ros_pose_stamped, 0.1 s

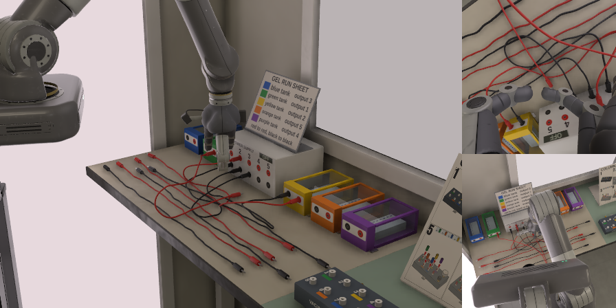R 502 202 890, 0 -1 -100, 7 100 -1, 13, tips 0 -22 157, 30 123 158, 0 14 159, -30 124 157. Base. Camera 293 -1493 1590, 13 92 -36, 99 -14 -1
pose: {position: {x: 0.5023, y: 0.2016, z: 0.8901}, orientation: {x: -0.034, y: -0.999, z: 0.005, w: 0.001}}
gripper: {position: 0.0130}
thumb: {thumb_x: 0.0000, thumb_y: -0.0223, thumb_z: 0.1572}
index: {index_x: 0.0303, index_y: 0.1232, index_z: 0.1581}
middle: {middle_x: 0.0000, middle_y: 0.0141, middle_z: 0.1590}
ring: {ring_x: -0.0303, ring_y: 0.1243, ring_z: 0.1574}
base: {forward: 0.0000, left: 0.0000, turn_left: 0.000}

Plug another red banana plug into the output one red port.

pose: {position: {x: 0.5108, y: 0.2086, z: 0.8829}, orientation: {x: 0.062, y: -0.998, z: -0.004, w: 0.002}}
gripper: {position: 0.0143}
thumb: {thumb_x: 0.0000, thumb_y: -0.0198, thumb_z: 0.1582}
index: {index_x: 0.0303, index_y: 0.1252, index_z: 0.1574}
middle: {middle_x: 0.0000, middle_y: 0.0177, middle_z: 0.1610}
ring: {ring_x: -0.0303, ring_y: 0.1255, ring_z: 0.1568}
